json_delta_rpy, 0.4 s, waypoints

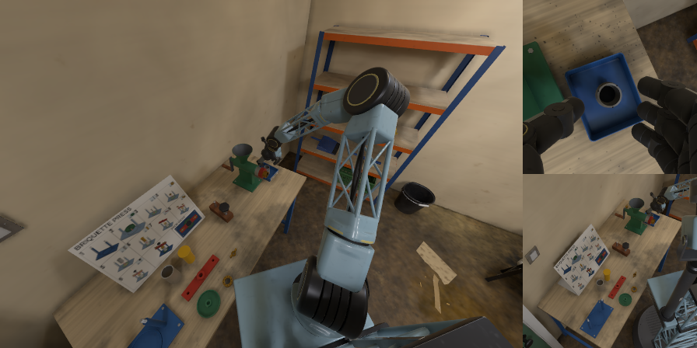R 811 -66 946, 39 3 -92, 27 -96 8, 60, tips 0 -41 176, 30 38 178, 0 42 178, -30 39 178. Camera 18 182 1694, 67 -17 -72, -25 -97 0

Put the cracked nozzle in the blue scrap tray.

{"arm": {"position": {"x": -20.1, "y": -1.4, "z": 61.6}, "rotation": {"roll": 0.1, "pitch": 0.2, "yaw": 0.1}, "grip": 0.38, "thumb": {"thumb_x": 0.0, "thumb_y": -0.1, "thumb_z": 0.0}, "index": {"index_x": 0.0, "index_y": -0.3, "index_z": 0.1}, "middle": {"middle_x": 0.0, "middle_y": -1.9, "middle_z": 0.0}, "ring": {"ring_x": 0.0, "ring_y": -0.2, "ring_z": 0.1}}}
